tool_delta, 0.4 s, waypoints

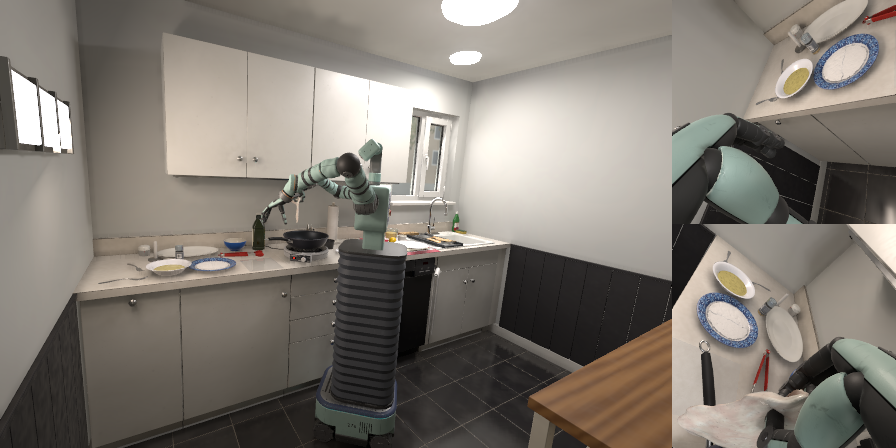R -226 210 1924, -6 100 -1, -100 -6 -3, 0, tips 14 25 91, 17 36 89, 6 38 52. L -263 243 1420, 0 100 0, 98 0 -20, 81, tips 13 10 103, 18 -89 104, 3 -89 105. Base. Camera 576, 1 17 99, 100 -5 0

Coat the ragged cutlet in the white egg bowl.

R499501500t502510494i502492494 L500500500 B599587499
